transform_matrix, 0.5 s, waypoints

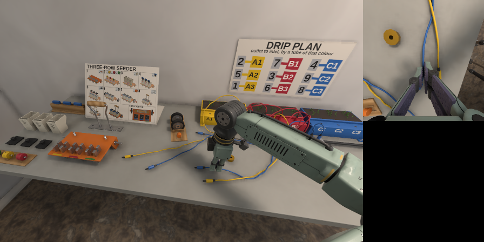R 626 -58 40, -1 4 -100, -100 -8 0, 3. Base. Head 9 38. Camera 241 14 550, 78 12 -62, 16 -99 0
matrix: 0.075 -0.997 -0.006 0.626 -0.996 -0.075 0.037 -0.058 -0.037 0.003 -0.999 0.040; gripper: 0.003
base: 0.000 0.000 0.000
head: 0.159 0.665

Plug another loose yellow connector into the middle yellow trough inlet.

matrix: 0.076 -0.997 0.003 0.632 -0.996 -0.075 0.038 -0.057 -0.038 -0.006 -0.999 0.021; gripper: 0.015
